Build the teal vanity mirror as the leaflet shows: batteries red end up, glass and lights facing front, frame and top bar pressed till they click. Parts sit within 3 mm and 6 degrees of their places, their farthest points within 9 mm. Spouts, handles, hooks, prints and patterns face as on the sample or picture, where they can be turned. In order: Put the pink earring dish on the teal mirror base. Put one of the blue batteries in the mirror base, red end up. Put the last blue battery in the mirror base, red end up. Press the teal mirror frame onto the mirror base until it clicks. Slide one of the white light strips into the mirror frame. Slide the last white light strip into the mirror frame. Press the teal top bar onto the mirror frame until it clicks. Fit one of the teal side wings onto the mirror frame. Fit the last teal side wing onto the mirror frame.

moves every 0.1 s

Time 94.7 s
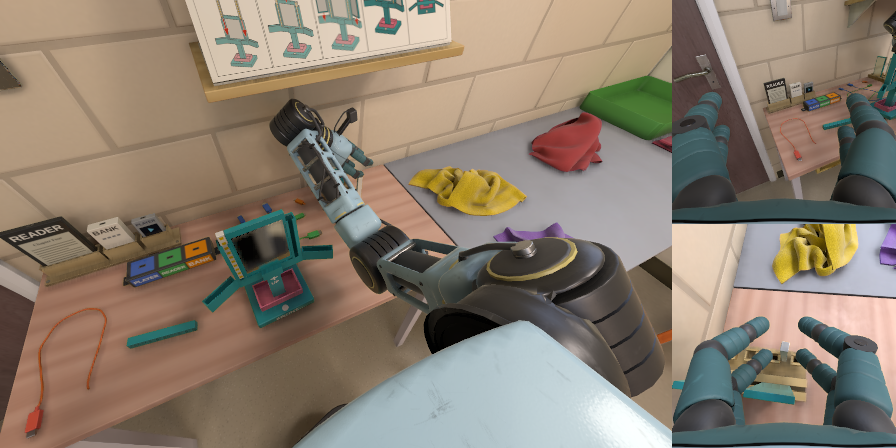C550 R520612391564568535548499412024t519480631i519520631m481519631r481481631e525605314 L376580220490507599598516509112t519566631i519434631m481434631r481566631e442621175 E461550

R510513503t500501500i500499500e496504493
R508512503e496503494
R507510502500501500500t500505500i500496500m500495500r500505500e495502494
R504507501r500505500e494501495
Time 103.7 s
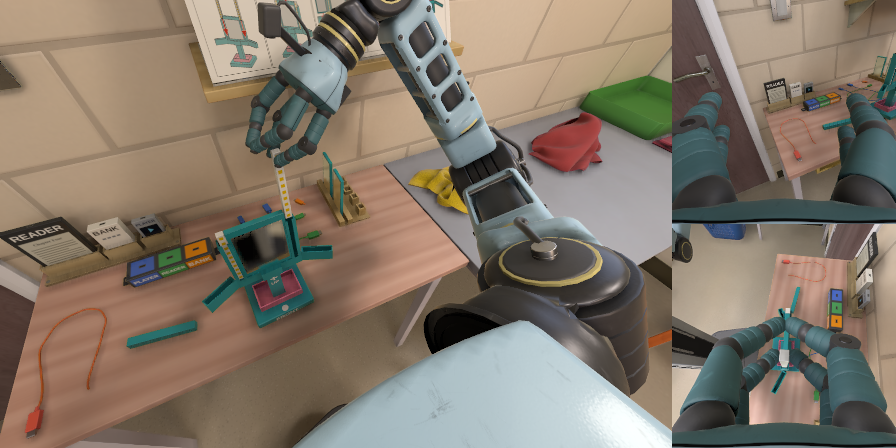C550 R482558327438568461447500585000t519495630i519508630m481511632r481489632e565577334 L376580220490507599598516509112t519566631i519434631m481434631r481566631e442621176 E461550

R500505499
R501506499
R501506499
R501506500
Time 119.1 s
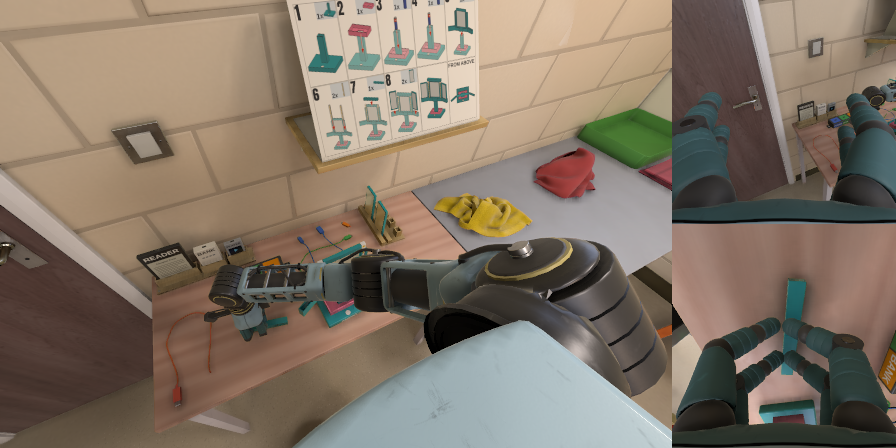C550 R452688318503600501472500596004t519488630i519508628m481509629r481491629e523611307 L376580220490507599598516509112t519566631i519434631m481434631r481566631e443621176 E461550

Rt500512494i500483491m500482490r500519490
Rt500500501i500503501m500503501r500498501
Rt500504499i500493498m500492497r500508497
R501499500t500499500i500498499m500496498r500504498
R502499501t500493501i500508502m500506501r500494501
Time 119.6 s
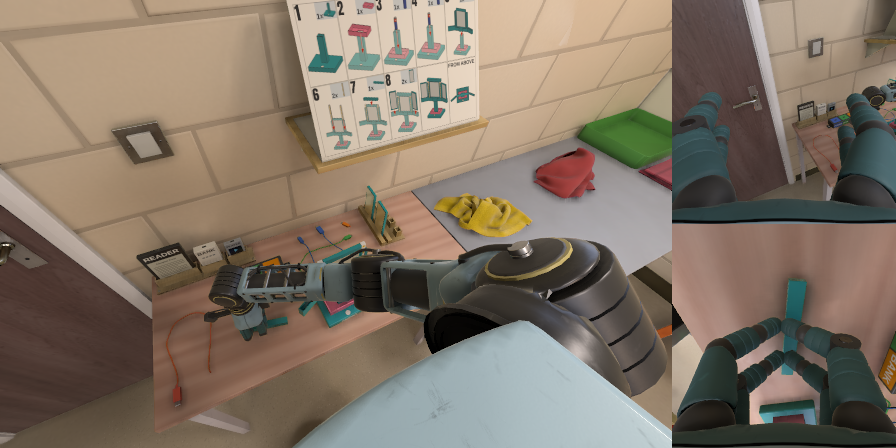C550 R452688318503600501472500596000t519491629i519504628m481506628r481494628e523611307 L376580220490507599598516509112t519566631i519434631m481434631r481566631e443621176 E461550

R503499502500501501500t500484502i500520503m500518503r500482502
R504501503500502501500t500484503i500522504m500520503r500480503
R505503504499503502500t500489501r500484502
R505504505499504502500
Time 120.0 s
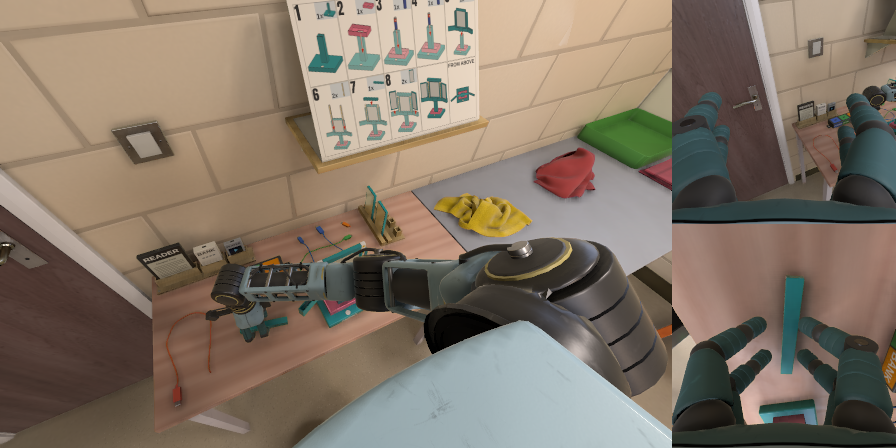C550 R453688319502600501473500596032t519475631i519523631m481523631r481477631e524611307 L376580220490507599598516509112t519566631i519434631m481434631r481566631e443621176 E461550

R505505506499504502500m500503500
R505504505500504502500
R505504505
R504503504500503501500
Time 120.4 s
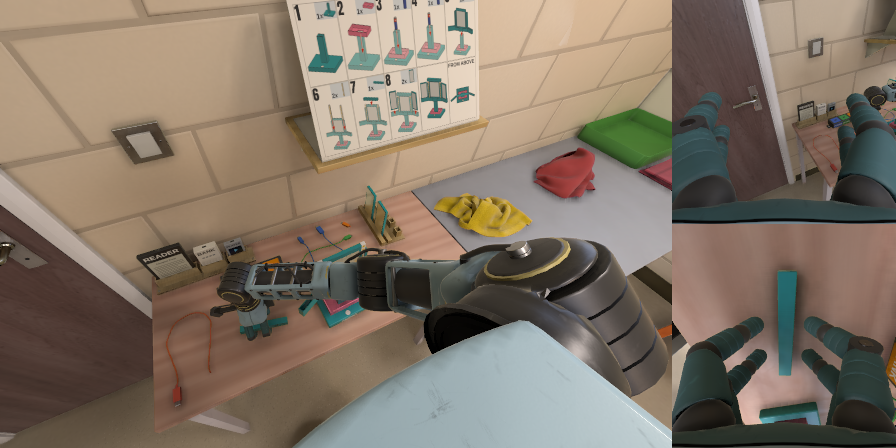C550 R454689320501600500477500597036t519474631i519526631m481526631r481474631e526611307 L376580220490507599598516509112t519566631i519434631m481434631r481566631e443621176 E461550

hold
R502501501
hold
hold
R502503500i500498500m500499500r500501500
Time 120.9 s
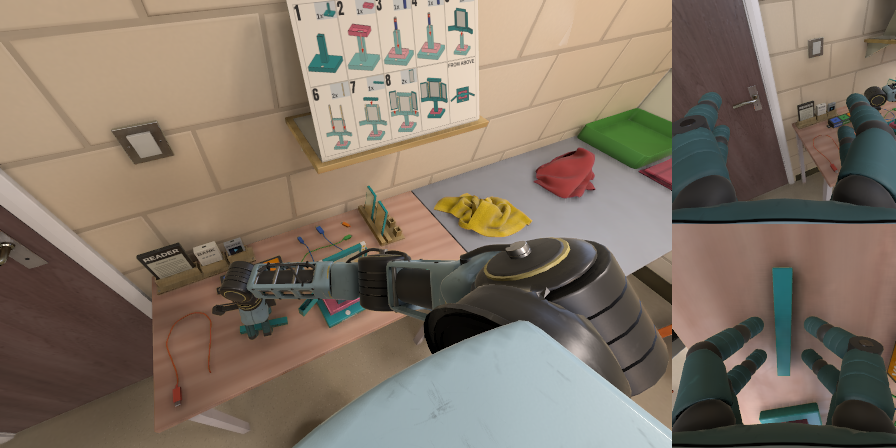C550 R454690321500600500479500598036t519474631i519526631m481526631r481474631e526611307 L376580220490507599598516509112t519566631i519434631m481434631r481566631e443621176 E461550

R502507500t500508498i500486496m500487497r500513496
R502510500t500504500i500496500m500496500r500504500
R501511500t500510497i500484495m500484495r500516495
R501510500t500498501i500502501m500501501r500498501
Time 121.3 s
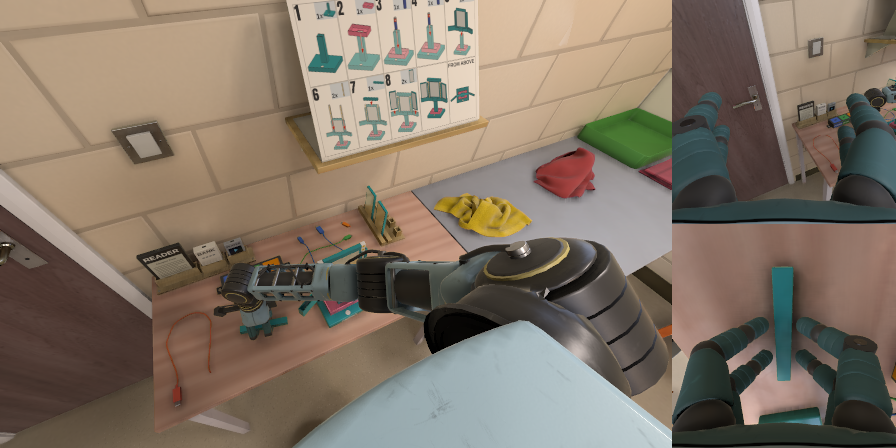C550 R454693321500600500479500598023t519479630i519519630m481519630r481481630e525612307 L376580220490507599598516509112t519566631i519434631m481434631r481566631e443621176 E461550

R501508500t500503501i500497501m500497501r500503501
R501506499500500501500t500507502i500503502m500505502r500495502
Rt500505499i500491498m500492498r500508498
Rt500516493i500474488m500474488r500526488
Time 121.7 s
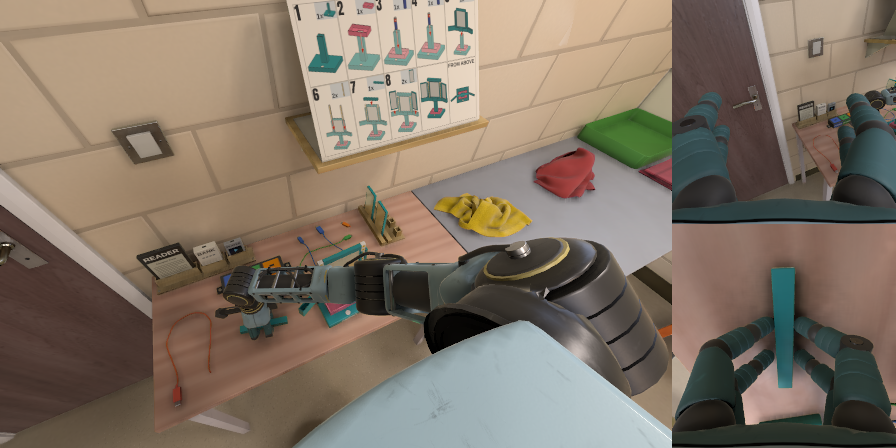C550 R454695321500600500479500598015t519485631i519517631m481517630r481482630e524612306 L376580220490507599598516509112t519566631i519434631m481434631r481566631e443621176 E461550

Rt500500501i500501501m500497501r500503501
R501500500t500506499i500494498m500494499r500506499
Rt500517493i500477489m500478489r500523489
Rt500527484i500462474m500463475r500537475
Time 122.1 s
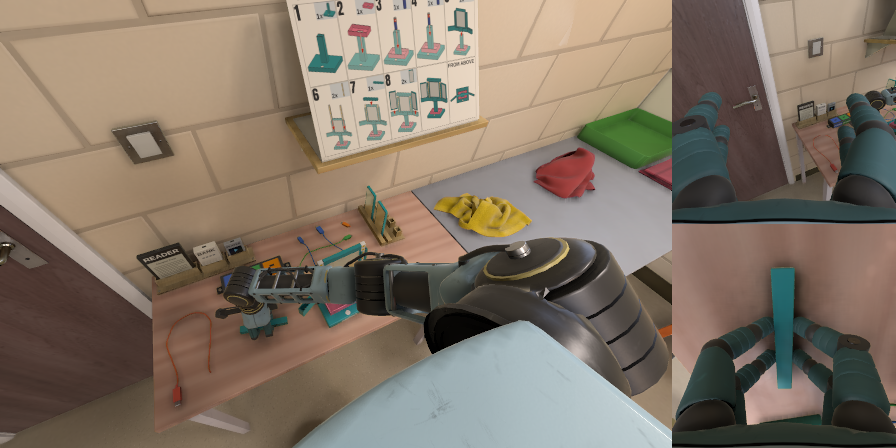C550 R454695321500600500479500598012t519486631i519514630m481514630r481486630e524612306 L376580220490507599598516509112t519566631i519434631m481434631r481566631e442621176 E461550

Rt500528483i500460471m500461472r500538472
R501496500t500526484r500537473
R502492500r500536474
R503486502500500500500
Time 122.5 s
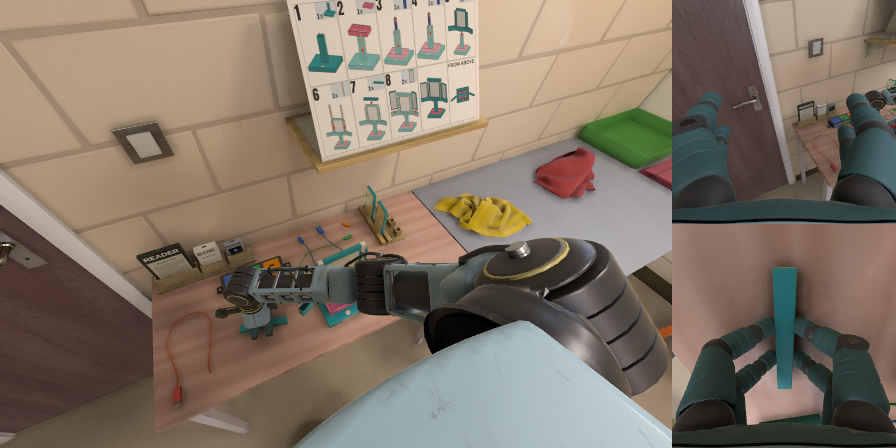C550 R454695321500600500479500598010t519488629i519514630m481514630r481487629e525612306 L376580220490507599598516509112t519566631i519434631m481434631r481566631e443621176 E461550

R504482503500500499500t499525485
R504481504500499499500
R505483505
R504489503500499499500
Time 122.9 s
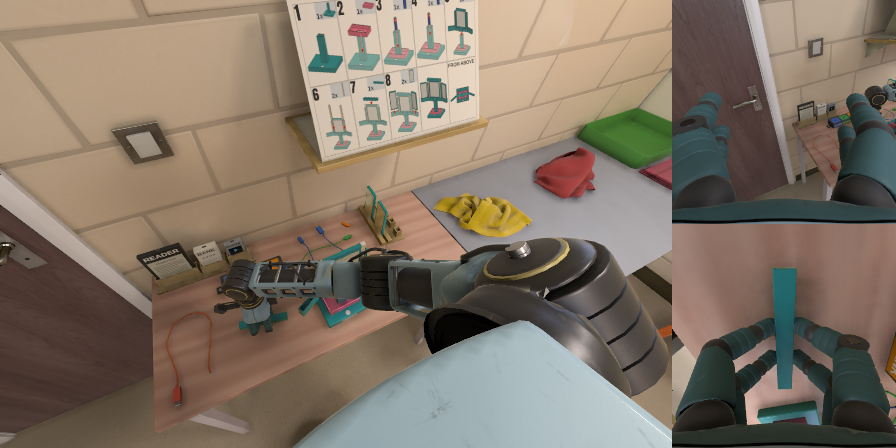C550 R455689322500600500478500598010t518488629i519514630m481514630r481487629e527611308 L376580220490507599598516509112t519566631i519434631m481434631r481566631e442621176 E461550

hold
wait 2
R501499500
hold
hold
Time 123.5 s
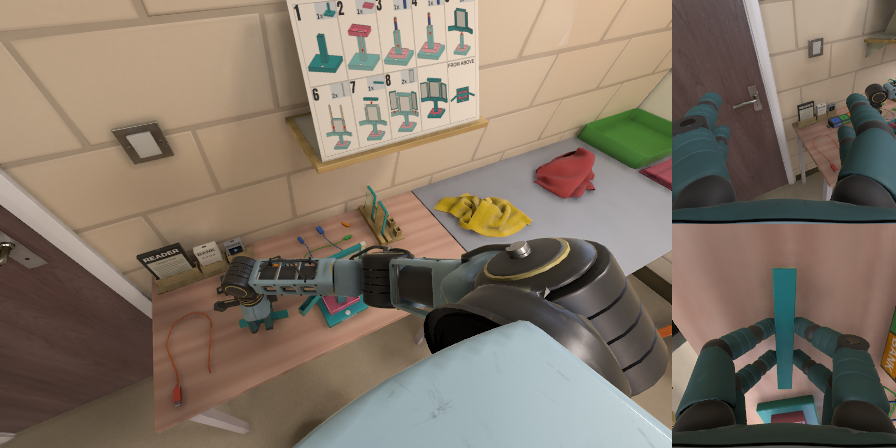C550 R456688322501600500478500598010t518488629i519514630m481514630r481487629e527611309 L376580220490507599598516509112t519566631i519434631m481434631r481566631e443621176 E461550

hold
R503494502
R506488504501499499500
R509479508501498498500
R512472511501498498500
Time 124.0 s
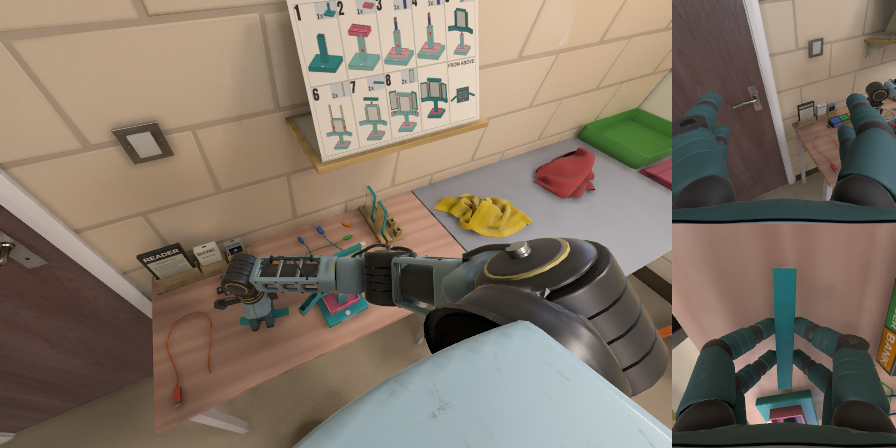C550 R457685323502600501477500597010t518488629i519514630m481514630r481487629e529611310 L376580220490507599598516509112t519566631i519434631m481434631r481566631e443621176 E461550

R515463515501497497500t500525486i500460470m500462471
R518456517501497497500
R521448519501496496500e518486523
R523444520501496496500e520483524
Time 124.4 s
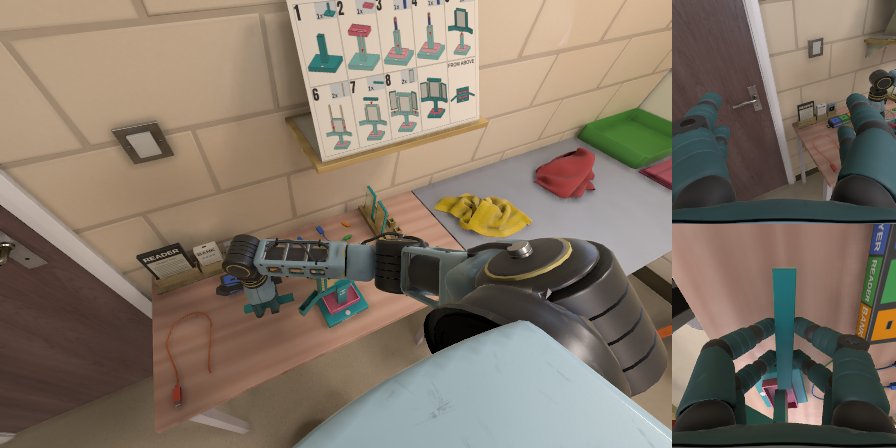C550 R462673328505600502474499597010t518487629i519514630m481514630r481487629e534608315 L376580220490507599598516509112t519566631i519434631m481434631r481566631e443621176 E461550

R525440520501496497500
R525439520501496498500
R527439520501495498500
R528439519501495499500
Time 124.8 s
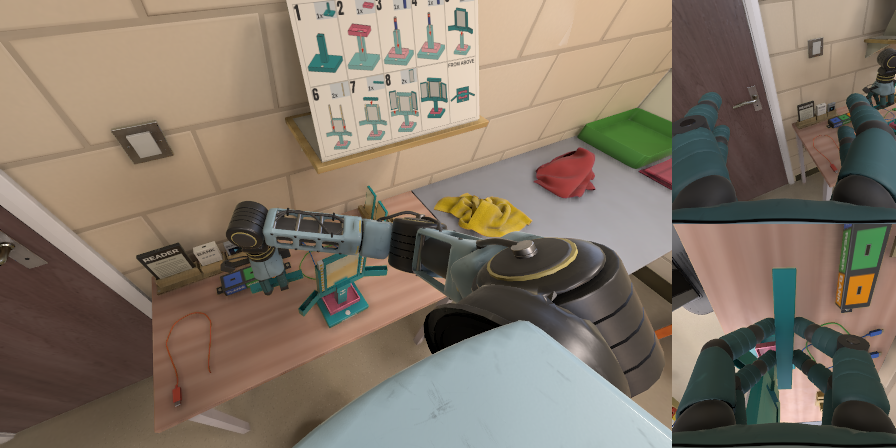C550 R469654334507600504470498595010t518487629i519514630m481514630r481487629e541603322 L376580220490507599598516509112t519566631i519434631m481434631r481566631e442621176 E461550

R531440519501495499500e525475521
R534442517500495500500e531465525
R539445515500494502500e540458526
R545450512499494503500e548455522
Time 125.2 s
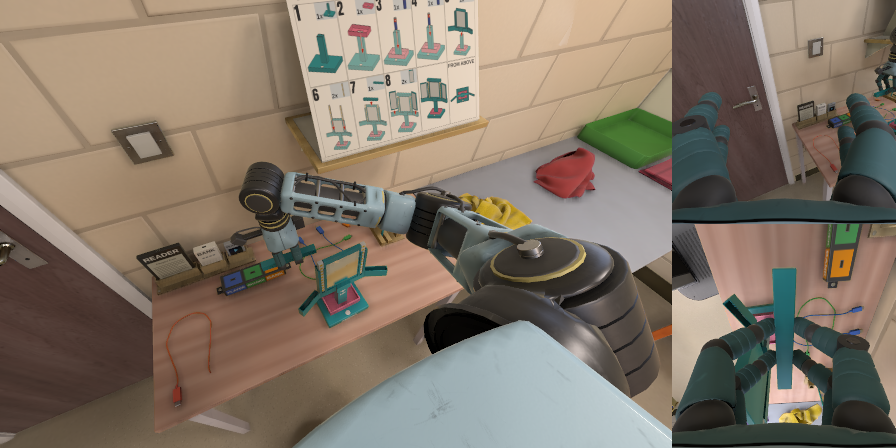C550 R478637340506600505464497593010t518487629i519514630m481513630r481487629e551594329 L376580220490507599598516509112t519566631i519434631m481434631r481566631e443621176 E461550

R551459507498494503500e556459513
R554469502498494503500
R553481497498494503500
R549491493498495503500
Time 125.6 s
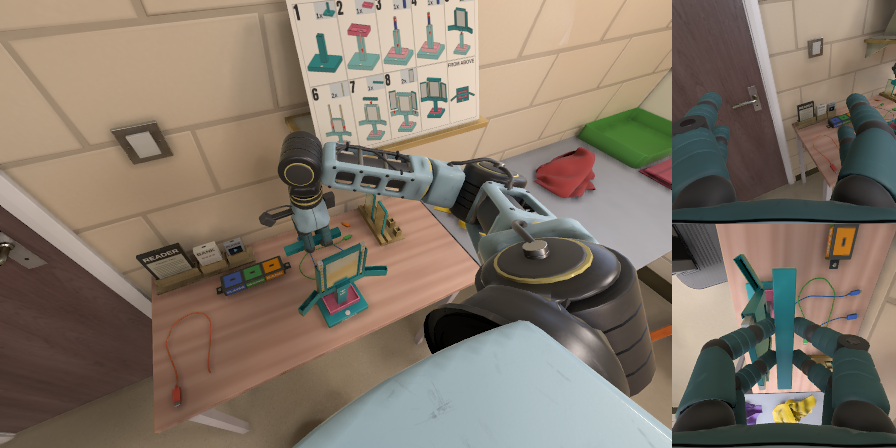C550 R494626341501600505458496591010t518487629i519514630m481513630r481487629e568582331 L376580220490507599598516509112t519566631i519434631m481434631r481566631e442621175 E461550

R542498491498495502500
R535503491
R527506492499497501500t500524487
R519506494
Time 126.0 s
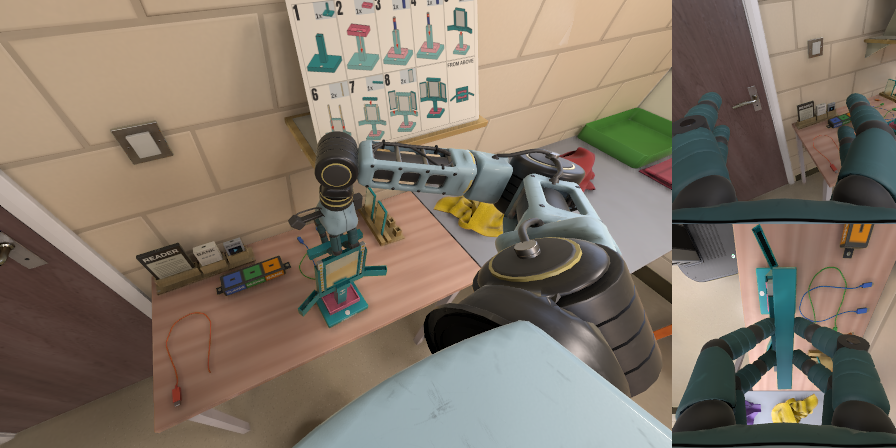C550 R505626339499600503454497589010t518487629i519514630m481513630r481487629e581576327 L376580220490507599598516509112t519566631i519434631m481434631r481566631e442621176 E461550

R512505496
hold
hold
hold
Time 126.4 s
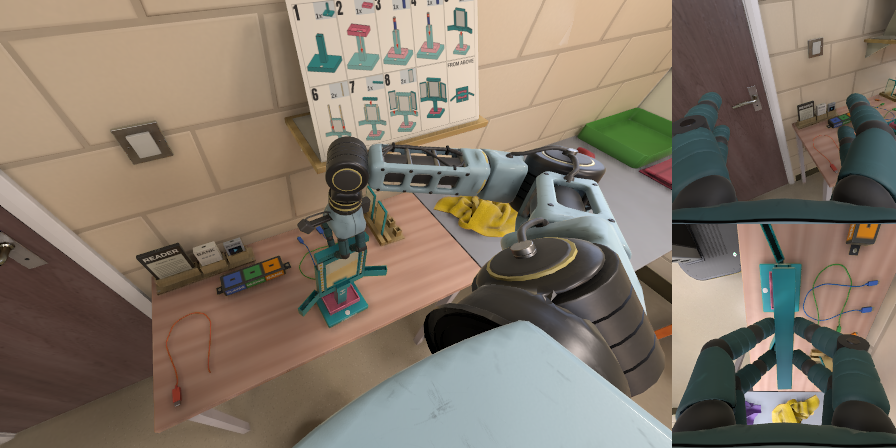C550 R508627338498600503454497589010t519487629i519514630m481513630r481487629e584573326 L376580220490507599598516509112t519566631i519434631m481434631r481566631e442621176 E461550

hold
R501500499
R500502499
R500504499499500499500
R499505499
R499505499
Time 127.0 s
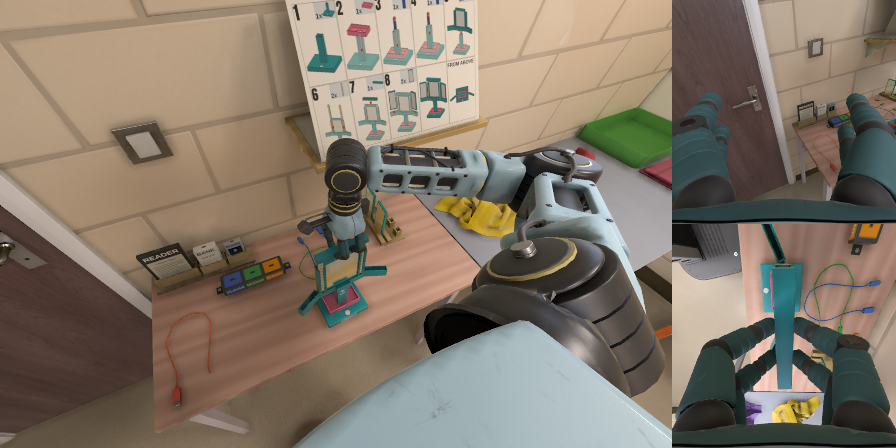C550 R508628338499600502454498589010t519487629i519514630m481513630r481487629e584574326 L376580220490507599598516509112t519566631i519434631m481434631r481566631e442621176 E461550

R499505499
R500506499
R501506499
R501507499
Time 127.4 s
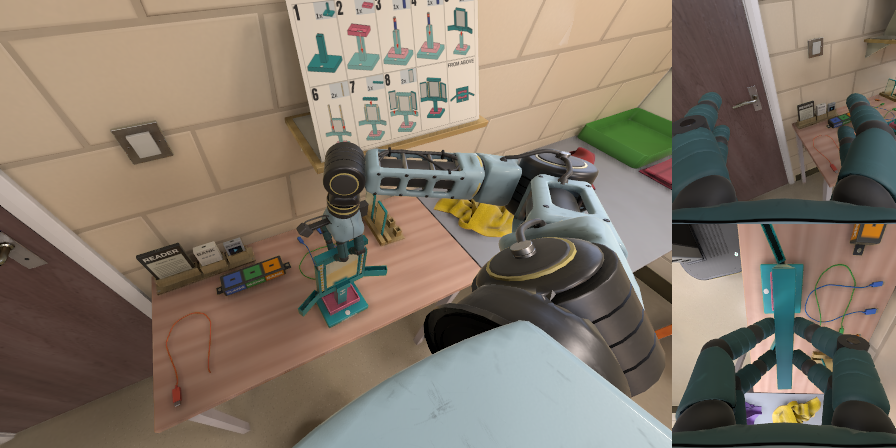C550 R507630338499600502454498589010t519487629i519514630m481513630r481487629e583575326 L376580220490507599598516509112t519566631i519434631m481434631r481566631e442621176 E461550

R501507499
hold
R501503499
hold
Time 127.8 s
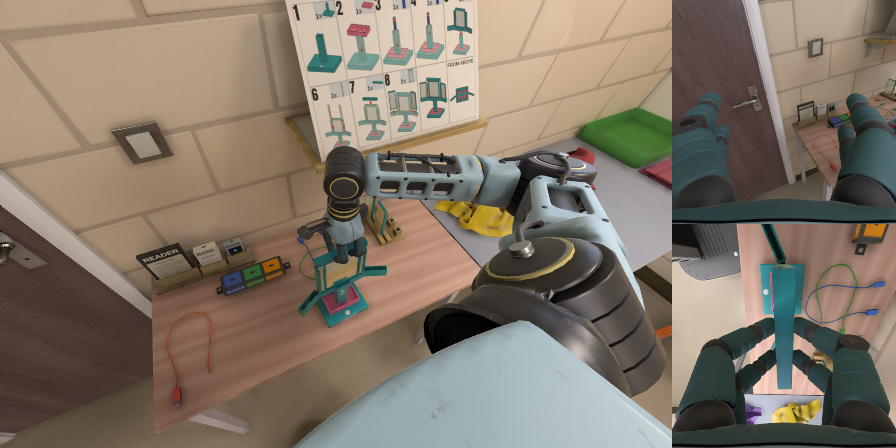C550 R507632338499600502454498589010t519487629i519513630m481513630r481487629e583576326 L376580220490507599598516509112t519566631i519434631m481434631r481566631e442621176 E461550

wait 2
R500504499
R500506499
R501508499
R501510499
R500511499
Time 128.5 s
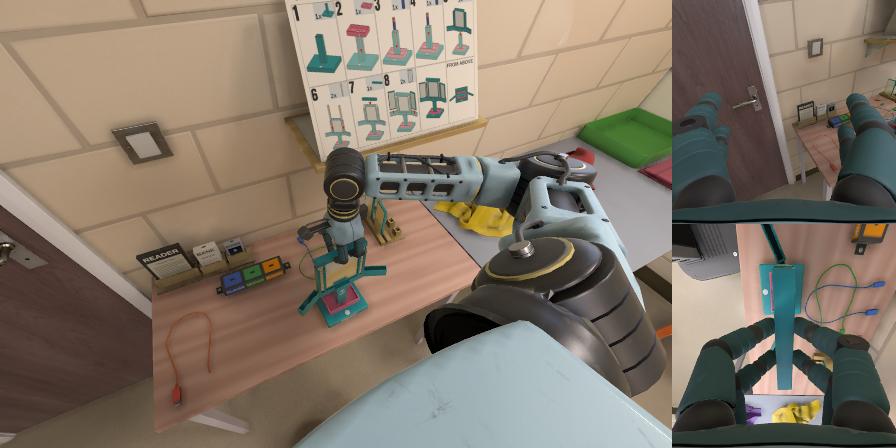C550 R507632338499600502454498589010t519487629i519513630m481513630r481487629e583576326 L376580220490507599598516509112t519566631i519434631m481434631r481566631e442621176 E461550

R500513499t500526485i500461472m500463473
R500515499
R500516499
R500515500
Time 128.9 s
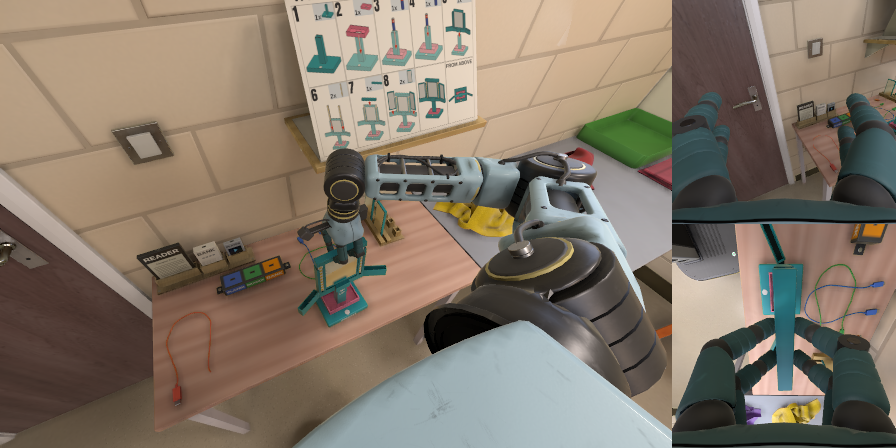C550 R507633339499600503454497589010t519488629i519514630m481514629r481488629e583576327 L376580220490507599598516509112t519566631i519434631m481434631r481566631e442621177 E461550

R500512500
R500501501
hold
hold
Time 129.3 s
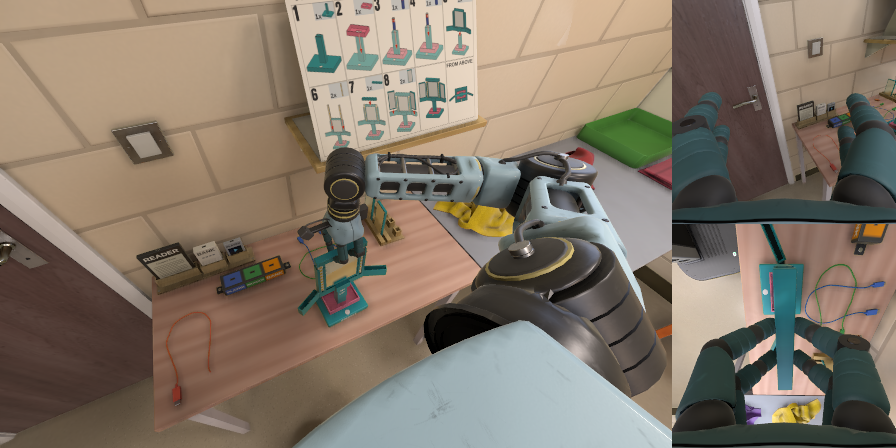C550 R507632339499600503454497589010t519488629i519514630m481514629r481488629e583576327 L376580220490507599598516509112t519566631i519434631m481434631r481566631e442621176 E461550

R499502501500500500500
hold
hold
R500499500499500500500t500514494i500478489m500479490r500520490
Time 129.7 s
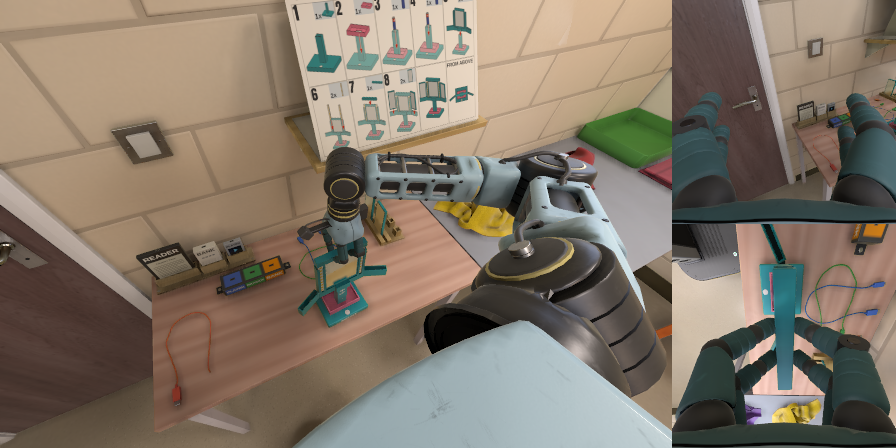C550 R507632338499600502454498589010t519488629i519514630m481514629r481488629e583576326 L376579220490507599598516509112t519566631i519434631m481434631r481566631e442621176 E461550

R500497500t500500499i500500499m500500499r500501500
R500496499t500498500i500502500m500502500r500498500
Rt500496500i500504500m500504500r500496500
R500497499t500495500i500506500m500506500r500495500
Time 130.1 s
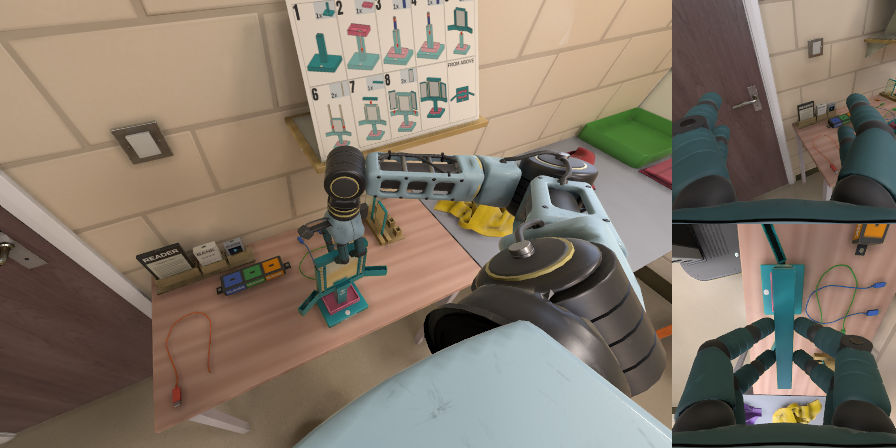C550 R507632338499600501454499589016t519484630i519517630m481517630r481484630e584575326 L376580220490507599598516509112t519566631i519434631m481434631r481566631e442621175 E461550

Rt500493501i500506501m500507501r500493501
Rm500505501
hold
R501499499i500502500
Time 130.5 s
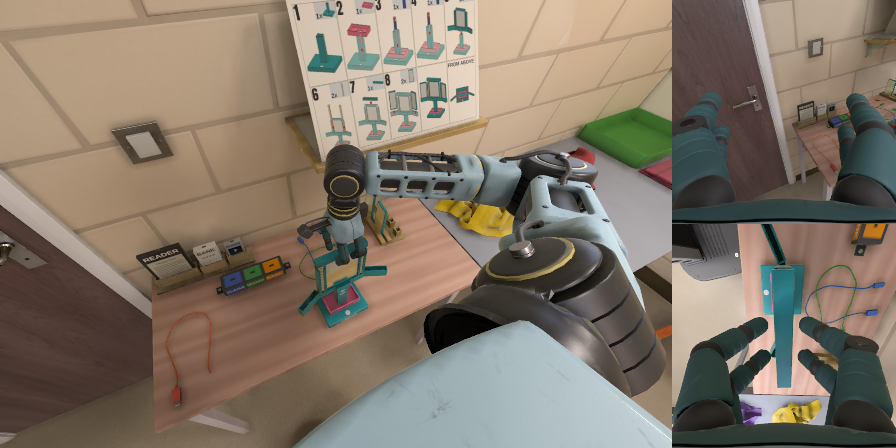C550 R507631338499600501454498589028t519478630i519522631m481522631r481478631e583575326 L376580220490507599598516509112t519566631i519434631m481434631r481566631e442621176 E461550

R501494499 L501500499
R502488500i500501500
R506484503499504502500
R512483507498507505500i500499500
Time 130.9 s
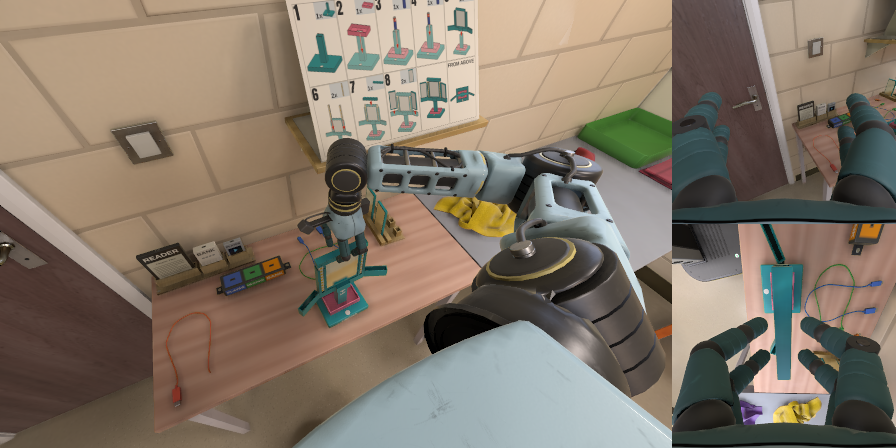C550 R508628338498600501455498589029t519477630i519523631m481522631r481477631e584574326 L376580220490507599598516509112t519566631i519434631m481434631r481566631e442621176 E461550

R519485512496512508500t500504499i500493498m500494498r500506498
R526485517495515510500t500499500i500499500m500500501r500500501
R530487520495517512500t500505499i500491498m500491498r500509498
R532489522495519514500t500499501i500502501m500502501r500498501
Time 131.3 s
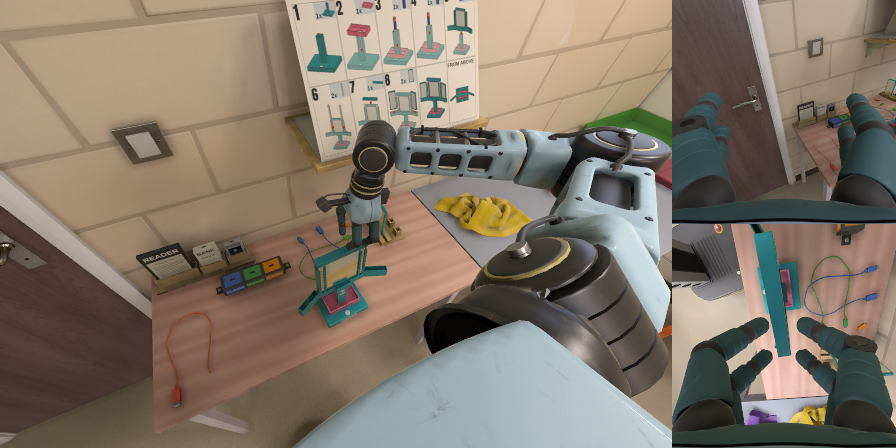C550 R515624343488599497469499595022t519480630i519518630m481518630r481482630e593563321 L376580220490507599598516509112t519566631i519434631m481434631r481566631e442621175 E461550

R532493522496520515500
R532497522497520516500
R531501522498520516500
R530505522499520516500
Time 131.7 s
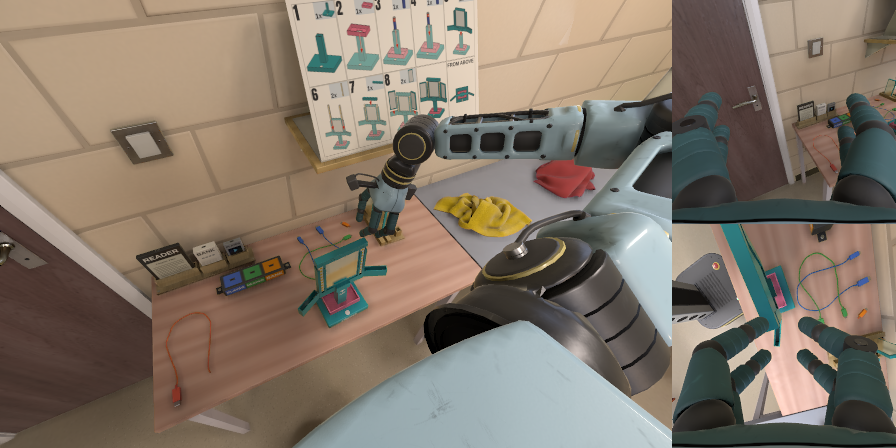C550 R524623350471596498490499600026t519479631i519521631m481521631r481479631e600546312 L376580220490507599598516509112t519566631i519434631m481434631r481566631e442621176 E461550

R529509522500521516500i500501500
R528513522501521515500
R526516523502521515500
R524519525502521514500
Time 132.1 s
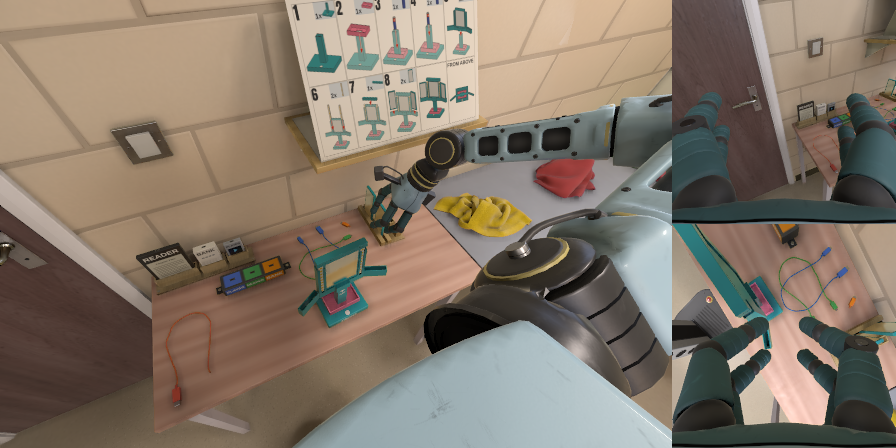C550 R532627357455589506512499599027t519478631i519522631m481522631r481478631e603540306 L376580220490507599598516509112t519566631i519434631m481434631r481566631e442621176 E461550

R523522527503522513500
R521524529504522512500
R519526532504523511500
R516527535505523510500
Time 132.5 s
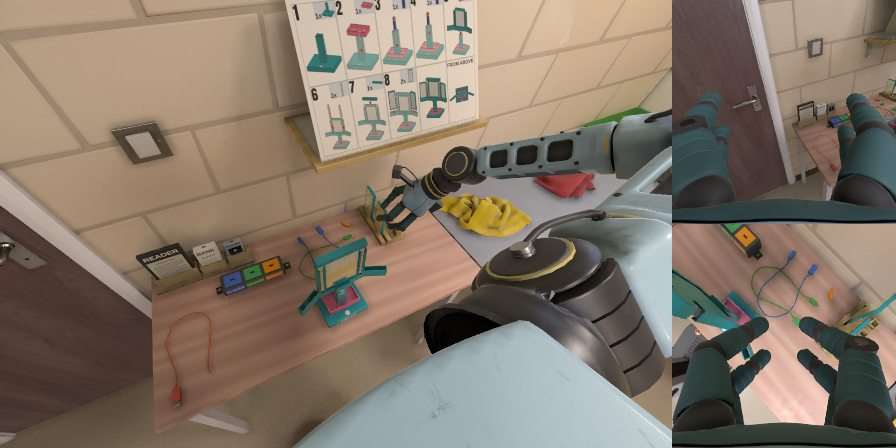C550 R538634367447582521535499593027t519478631i519522631m481522631r481478631e604543306 L376580220490507599598516509112t519566631i519434631m481434631r481566631e442621176 E461550

R513527539505523509500
R510526543505524508500
R507525547504524507500
R504524550504525506500
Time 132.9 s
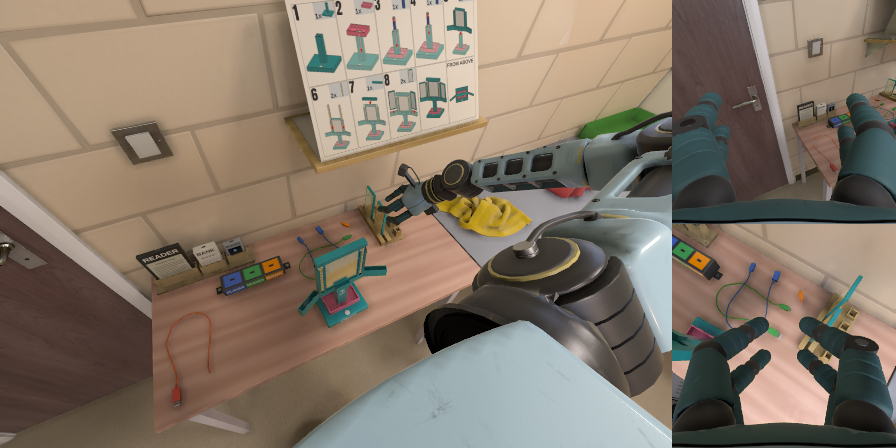C550 R541642381447576538558500582027t519478631i519522631m481522631r481478631e602550310 L376580220490507599598516509112t519566631i519434631m481434631r481566631e442621176 E461550

R500522550504524505500
R497520549504523503500
R495519549503522503500
R493518552503523502500
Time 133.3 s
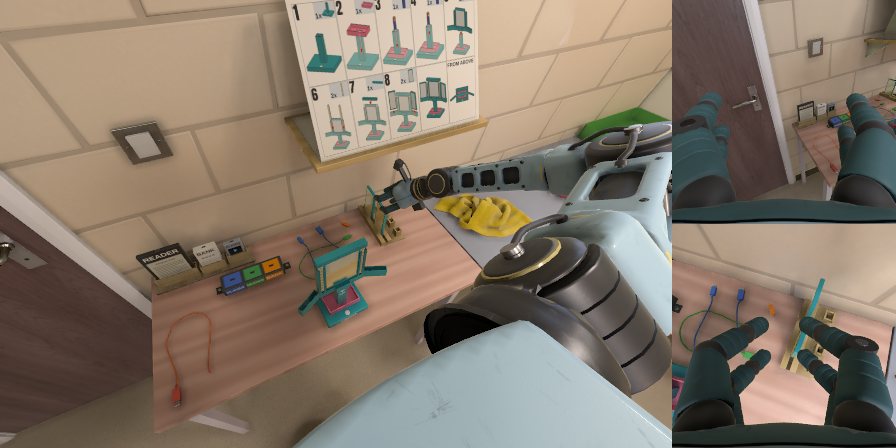C550 R541648395454573550574500568027t519478631i519522631m481522631r481478631e598559317 L376580220490507599598516509112t519566631i519434631m481434631r481566631e442621175 E461550

R492517552503523502500
R491516550503522501500
R491514544502520501500
R491512537502517501500
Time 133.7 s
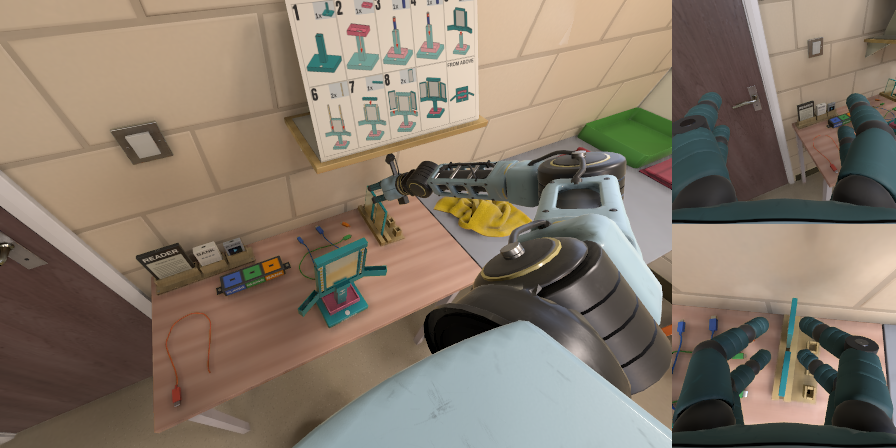C550 R538654411466571561588500548027t519478631i519522631m481522631r481478631e590572321 L376580220490507599598516509112t519566631i519434631m481434631r481566631e442621175 E461550

R492510528502514500500
R493509520501511500500
R495507513
R497504507501504500500
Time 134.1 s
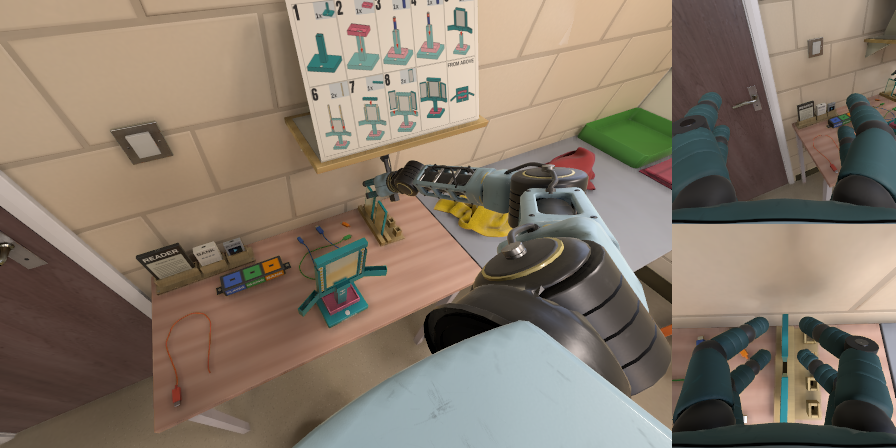C550 R537657418473571565592500538027t519478631i519522631m481522631r481478631e584580324 L376580220490507599598516509112t519566631i519434631m481434631r481566631e442621175 E461550

hold
hold
hold
hold
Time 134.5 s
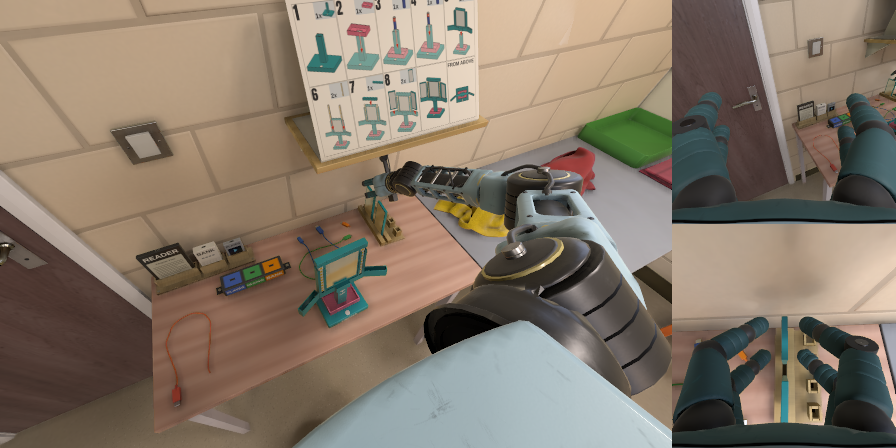C550 R537657419474570566593500537027t519478631i519522631m481522631r481478631e583581324 L376580220490507599598516509112t519566631i519434631m481434631r481566631e442621175 E461550

R500504500t500501500i500499500m500499500r500501500
R499510501t500508498i500488497m500488497r500512497
R499518503500501500500t500503500i500496500m500496500r500504500
R499524505t500510497i500484495m500485495r500515495
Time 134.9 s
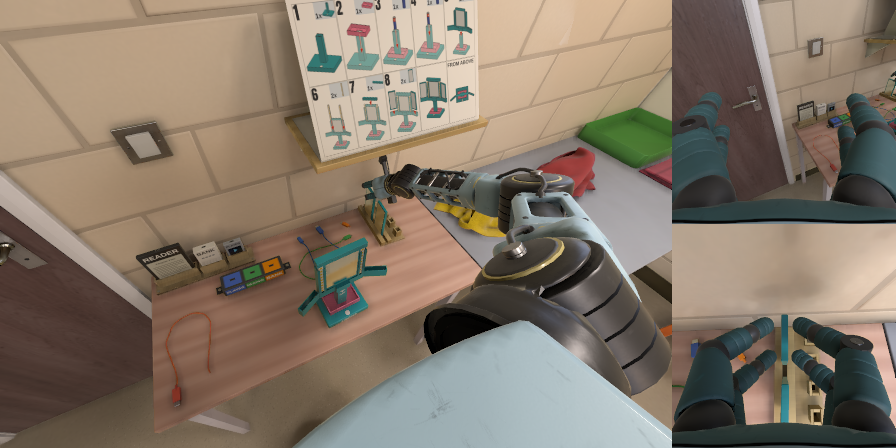C550 R536660419474571566593500537016t519483630i519516630m481516630r481484630e581583324 L376580220490507599598516509112t519566631i519434631m481434631r481566631e442621175 E461550

R499525505t500499501i500501501m500502501r500498501
R499524505i500503501
R499519504m500507503r500493503
R499515503t500503501i500498502m500499502r500501502
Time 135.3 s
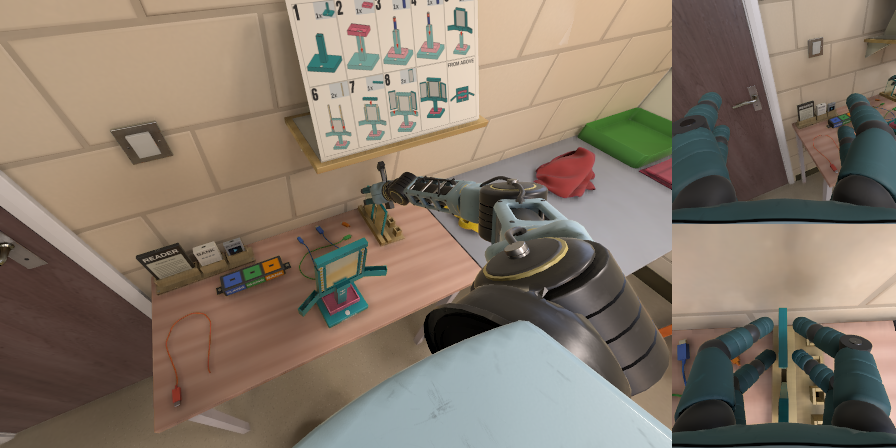C550 R536668421474571566593500536018t519483631i519516631m481517631r481483631e575588325 L376580220490507599598516509112t519566631i519434631m481434631r481566631e442621175 E461550

R499509501500501500500i500497501m500497501r500503501
R500505500t500505500i500496500m500495500r500505500
Rt500505500i500494500m500494500r500506500
Rt500505500i500494500m500494500r500506500
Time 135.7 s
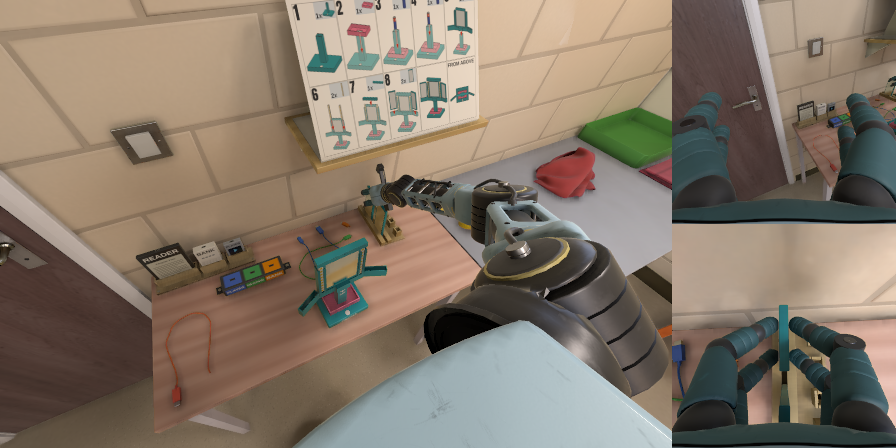C550 R536670422475571566593500536007t519489631i519511631m481512631r481488631e573589325 L376580220490507599598516509112t519566631i519434631m481434631r481566631e442621175 E461550

Rt500505500m500495500r500505500
Rt500505498i500492497m500492497r500508497
Rt500516491i500475486m500476486r500525486
Rt500526483i500462471m500463472r500537472
R500495499t500528481i500459466m500460467r500540467
R500489499
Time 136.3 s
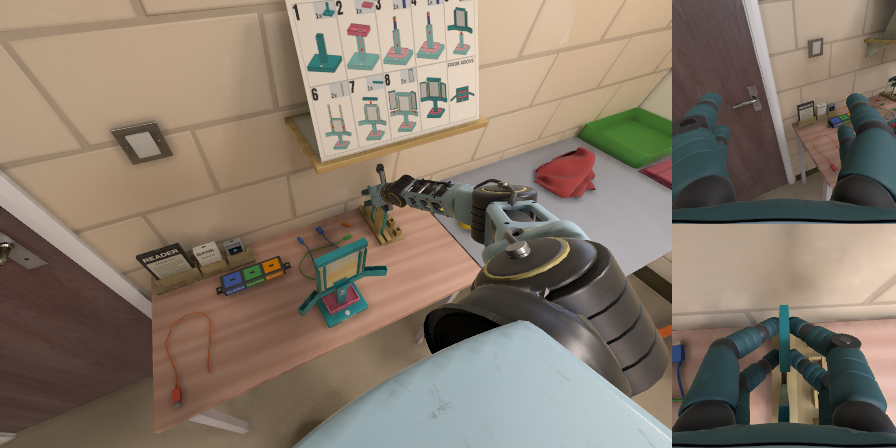C550 R536670422475571566593500536001t519492630i519509631m481509631r481491631e573589325 L376580220490507599598516509112t519566631i519434631m481434631r481566631e442621175 E461550

R500484499r500539468
R500482499t500526483
R500485499
hold
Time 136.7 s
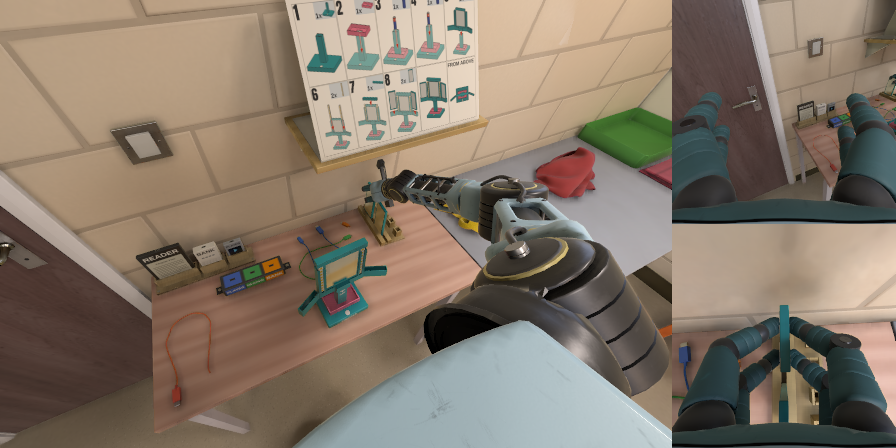C550 R536666422475571566593500536001t519492630i519509631m481509631r481492631e576587325 L376580220490507599598516509112t519566631i519434631m481434631r481566631e442621175 E461550

hold
hold
hold
hold
R500499498e500506496
